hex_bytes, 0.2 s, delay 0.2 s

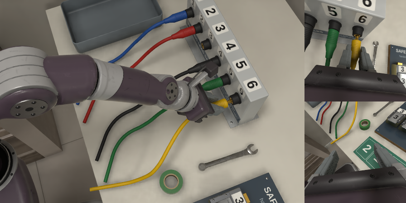R -103 751 -39, 19 61 77, 96 4 -27, 94. L 122 767 323, 62 77 16, 34 -8 -94, 23. Camera 1690, -5 91 40, 100 5 0

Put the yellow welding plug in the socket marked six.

80080080080080080000081380480585880C826FFF
